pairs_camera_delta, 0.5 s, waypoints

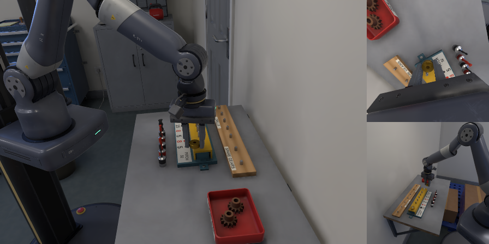R 30 56 732, 6 86 50, -98 -3 19, 28. Base. Camera 502, -7 -86 -50

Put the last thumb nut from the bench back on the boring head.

position x=+13 y=-31 z=+11 rotation rx=-3.3 ry=-45.4 rz=-25.8 grip=-28 | base forward=+0 left=+0 turn_left=+0.0
